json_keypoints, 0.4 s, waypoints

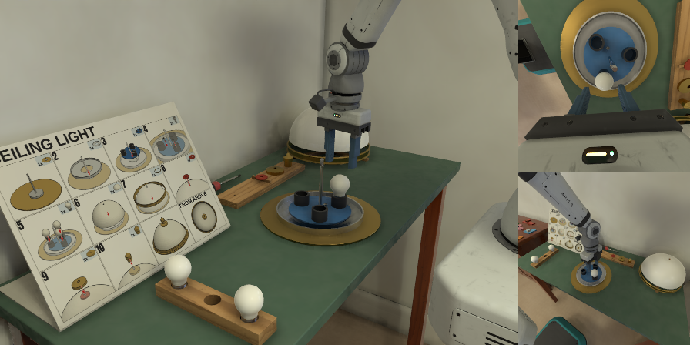R 501 -131 134, 1 0 -100, 100 -7 1, 52. Base. Camera -10 744 497, 61 -70 -37, -76 -65 -1
{"arm": {"points": [500.6, -130.4, 254.4, 465.3, -128.3, 134.2, 537.1, -133.3, 134.6]}, "base": [0.0, 0.0, 0.000]}

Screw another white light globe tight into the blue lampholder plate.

{"arm": {"points": [505.9, -74.0, 294.0, 470.0, -82.8, 173.7, 544.0, -65.8, 174.3]}}
